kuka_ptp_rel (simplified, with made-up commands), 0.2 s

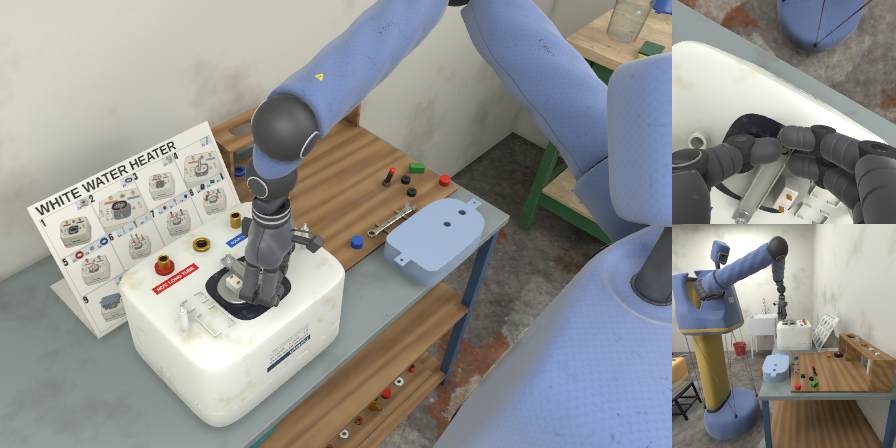R joints 111 14 -101 121 -74 14 79, 559 81 240, 1 0 -100, -48 88 0, 1, tips 0 -14 159, 15 6 158, -15 14 161. Torso joints 705. Base. Camera -12 527 1113, 50 -52 -70, -67 -74 7

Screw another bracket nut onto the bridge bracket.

PTP_REL {A1 -0.83, A2 -0.11, A3 0.96, A4 -0.26, A5 -1.17, A6 -0.16, A7 19.72}
GRIP(0.0)
